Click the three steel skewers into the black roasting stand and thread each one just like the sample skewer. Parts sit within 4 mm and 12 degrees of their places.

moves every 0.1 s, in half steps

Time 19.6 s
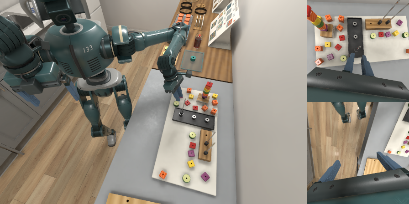C555 R427595319500600501598500518110e359553347 L536654367537590478448501414022e539612450

L525430454500502500500
L549464430502510501500
L564494417502518501500
L570516413500522500500
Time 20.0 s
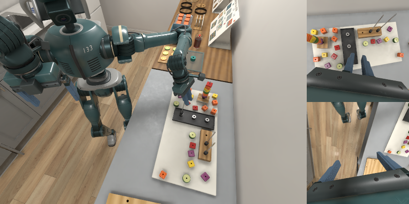C555 R427595319500600501598500518110e359553347 L545647354535591477443501418022e543611439

L569530415498526499500
L563546419498528499500
L558558421498528499500
L549572425498528499500
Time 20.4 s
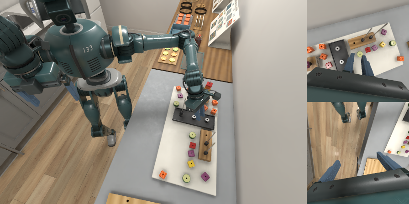C555 R427595319500600501598500518110e359553347 L560658335529591470427501432022e545611429

L544580432498528499500
L539584438499526497500
L534580443499524497500
L524566456498518499500
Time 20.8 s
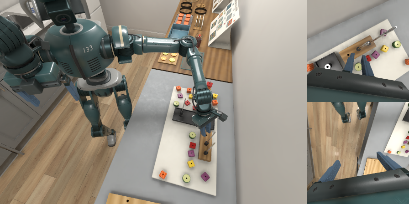C555 R427595319500600501598500518110e359553347 L567674323523591466416501446022e545613417

L518546471498512499500e500504467
L509524484
hold
hold
